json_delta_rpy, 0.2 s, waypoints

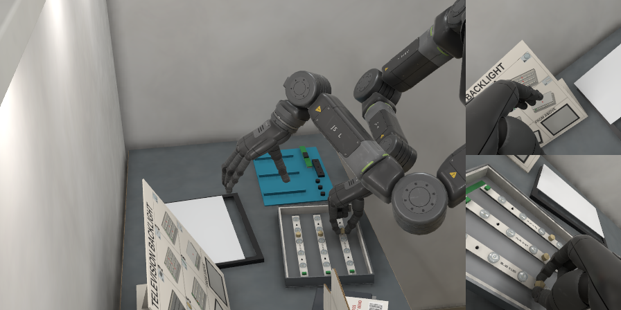R 343 -75 822, 7 -4 -100, 99 -8 7, 0, tips 14 37 124, 16 57 125, 7 45 63, -10 43 56, -22 42 51. L 553 64 1053, 0 0 -100, -100 0 0, 96, tips 15 12 123, 21 -106 124, 4 -106 125, -13 -107 122, -28 -104 102. Base. Camera 685 1439 1827, -5 -89 -46, -99 9 -5

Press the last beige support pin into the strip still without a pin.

{"right": {"position": {"x": -1.2, "y": 1.7, "z": -2.0}, "rotation": {"roll": -0.1, "pitch": 0.2, "yaw": 0.0}, "thumb": {"thumb_x": 2.7, "thumb_y": 18.5, "thumb_z": -7.1}, "index": {"index_x": 4.0, "index_y": -19.0, "index_z": -8.0}, "ring": {"ring_x": -0.1, "ring_y": 0.2, "ring_z": -0.1}, "little": {"little_x": 0.4, "little_y": 0.0, "little_z": -0.1}}, "left": {"position": {"x": 0.0, "y": -0.1, "z": 0.0}}}
